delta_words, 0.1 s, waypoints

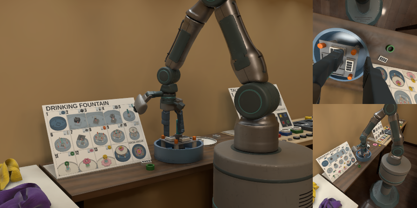R 45 340 1456, -2 100 6, -88 1 -47, 55. Base. Camera 470, 0 14 99, 100 1 0

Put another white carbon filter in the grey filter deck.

R left 27 down 5 near 13 tipaway 2 cw 2 tipleft 1 B500499500
